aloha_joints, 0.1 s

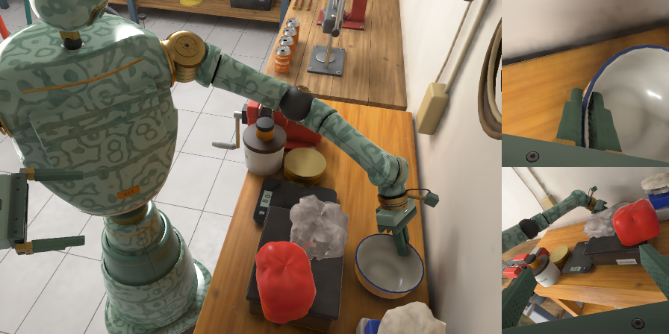R joints 46 56 -21 131 -88 62 -18, 384 -114 362, 23 94 -26, 91 -30 -28, 110. L joints 62 49 -53 48 89 -59 -156, 640 518 55, 57 -2 -82, 24 -95 18, 9. Torso joints 417. Camera 881 -85 878, -59 37 -72, 53 85 1
[1.075, 0.858, -0.923, 0.844, 1.554, -1.033, -2.723, 0.08, 0.809, 0.984, -0.373, 2.281, -1.532, 1.078, -0.320, 1.00, 0.417]

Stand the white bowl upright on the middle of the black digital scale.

[1.082, 0.860, -0.944, 0.840, 1.571, -1.026, -2.728, 0.00, 0.807, 0.984, -0.374, 2.281, -1.532, 1.077, -0.321, 1.00, 0.417]
